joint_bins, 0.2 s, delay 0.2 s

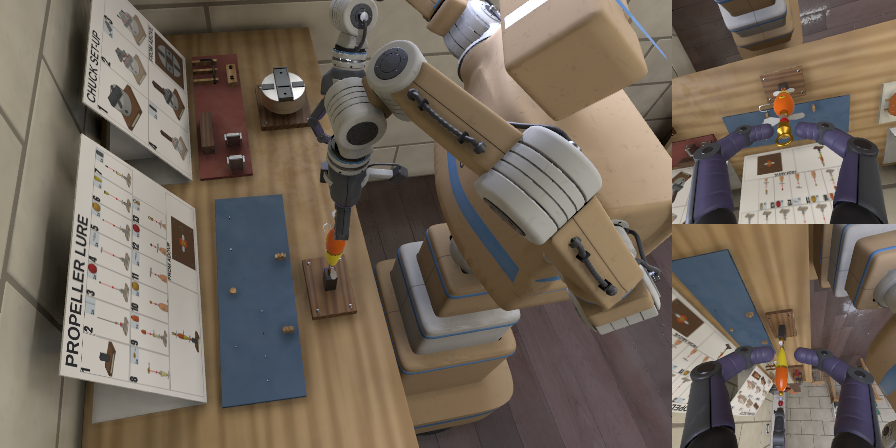R joints 116 47 -81 133 -66 22 23, 317 -131 216, 11 49 -87, -97 24 1, 20, tips 0 -18 130, 0 19 131. L joints 143 -4 -113 84 -70 53 76, 363 55 258, 0 0 -100, 19 98 0, 22, tips 0 20 130, 0 -18 131. Torso joints 446. Base. Camera 507 486 944, -17 -52 -84, -98 20 8

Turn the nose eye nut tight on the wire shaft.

128 128 128 128 128 128 128 41 128 128 128 128 128 128 128 128 128 128 128 128 128 23 128 123 128 128 132 128 128 128 128 128
